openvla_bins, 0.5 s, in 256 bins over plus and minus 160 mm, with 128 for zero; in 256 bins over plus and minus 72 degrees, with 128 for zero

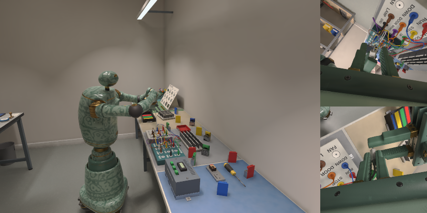R -82 28 1660, -17 55 82, 1 -83 56, 10. L -93 35 1683, 0 83 -55, 89 25 37, 27. Base. Camera 730, -1 -96 -28

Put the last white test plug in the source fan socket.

126 163 125 104 138 115 0 130 87 167 138 117 134 64 128 128 128
